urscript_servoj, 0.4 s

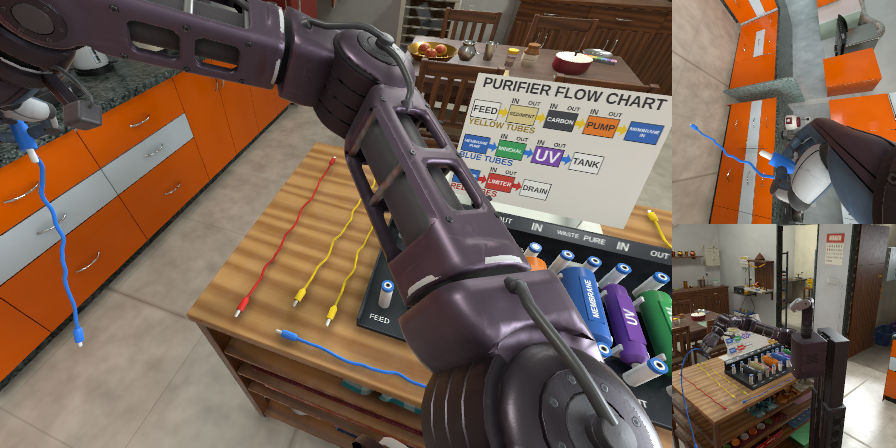R joints 105 29 -78 91 82 -60 -19, 585 7 427, 58 -7 -81, 24 97 8, 3, tips 14 28 90, 16 48 91, 6 38 53, -9 35 47, -18 35 43. Torso joints 749. Base. Head -41 46. Camera 113 -54 612, 53 -45 -72, -65 -76 0
servoj([1.8411, 0.5046, -1.3660, 1.5846, 1.4262, -1.0516, -0.3318])
rq_move(247)
set_thumb([0.014, 0.028, 0.090])
set_index([0.016, 0.048, 0.091])
set_middle([0.006, 0.038, 0.053])
set_ring([-0.009, 0.035, 0.047])
set_little([-0.018, 0.035, 0.043])
set_torso([0.749])
set_base([0.000, 0.000, 0.0000])
set_head([-0.7102, 0.7980])

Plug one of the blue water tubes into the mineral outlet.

servoj([1.8910, 0.4658, -1.3683, 1.5437, 1.4363, -1.0759, -0.4066])
rq_move(255)
set_thumb([0.017, 0.047, 0.078])
set_index([0.020, 0.030, 0.079])
set_little([-0.018, 0.035, 0.042])
set_torso([0.754])
set_base([0.000, 0.000, 0.0004])
